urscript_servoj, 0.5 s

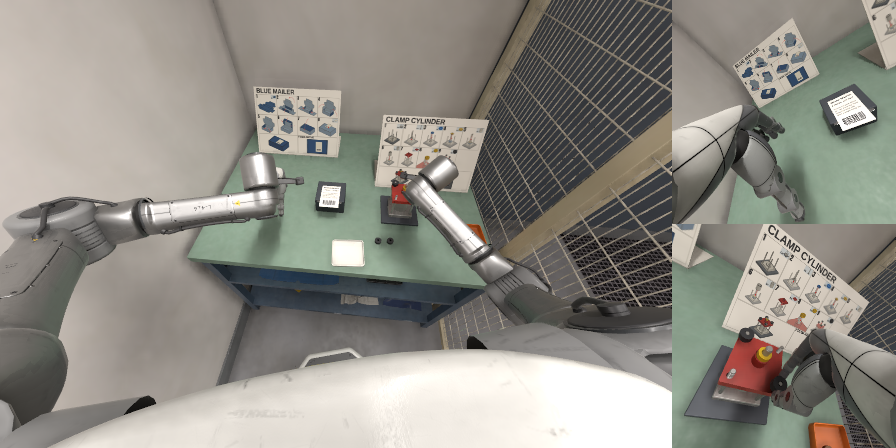R joints 18 34 -19 100 8 -83 58, 638 -398 137, 0 2 -100, 85 -53 -1, 9, tips 15 31 134, 17 67 135, 7 47 73, -11 44 65. L joints 59 42 -77 111 29 -79 88, 643 81 209, 0 0 -100, -100 0 0, 104, tips 9 10 133, 25 -112 135, 6 -113 135, -11 -113 131. Torso joints 867. Base. Camera 128 -13 756, 57 -9 -82, -16 -99 0
servoj([0.3067, 0.5945, -0.3329, 1.7538, 0.1423, -1.4563, 1.0087]) # right
rq_move(232) # right
set_thumb([0.015, 0.031, 0.134]) # right
set_index([0.017, 0.067, 0.135]) # right
set_middle([0.007, 0.047, 0.073]) # right
set_ring([-0.011, 0.044, 0.065]) # right
servoj([1.0285, 0.7251, -1.3363, 1.9456, 0.4984, -1.3780, 1.5329]) # left
rq_move(0) # left
set_thumb([0.009, 0.010, 0.133]) # left
set_index([0.025, -0.112, 0.135]) # left
set_middle([0.006, -0.113, 0.135]) # left
set_ring([-0.011, -0.113, 0.131]) # left
set_torso([0.867])
set_base([0.000, 0.000, 0.0000])

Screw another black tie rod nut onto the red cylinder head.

servoj([0.3975, 0.4394, -0.3138, 1.6190, -0.1023, -1.7424, 1.3706]) # right
rq_move(229) # right
set_index([0.017, 0.068, 0.135]) # right
set_middle([0.007, 0.047, 0.074]) # right
set_ring([-0.011, 0.043, 0.065]) # right
servoj([1.0289, 0.7244, -1.3367, 1.9485, 0.4972, -1.3814, 1.5348]) # left
set_base([0.000, 0.000, 0.0001])
